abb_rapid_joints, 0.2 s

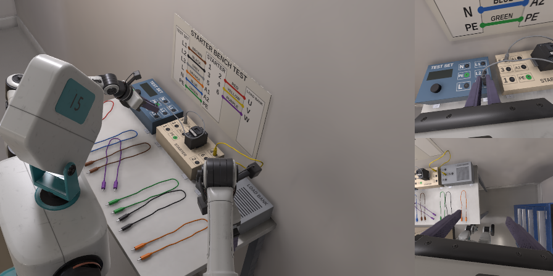R joints 134 54 -87 106 -58 103 -112, 385 -216 404, 22 17 -96, -13 -97 -20, 128. L joints 82 82 -93 89 76 -35 18, 591 543 118, 71 4 -70, 7 -100 0, 13. Torso joints 391. Base. Camera -58 -731 1309, 43 59 -68, 85 -51 10
T_ROB_R: MoveAbsJ [134.0,54.3,-87.4,105.7,-58.3,103.0,-111.9], vmax, fine, tool0;
T_ROB_R: g_MoveTo 128.0;
T_ROB_L: MoveAbsJ [81.9,82.1,-92.6,88.6,76.4,-34.9,18.0], vmax, fine, tool0;
T_ROB_L: g_MoveTo 12.9;
Set_torso [390.5];
Set_base [0.0,0.0,0.0];

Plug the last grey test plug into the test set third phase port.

T_ROB_L: MoveAbsJ [80.9,81.9,-93.1,88.5,75.2,-33.3,19.2], vmax, fine, tool0;
T_ROB_L: g_MoveTo 0.0;
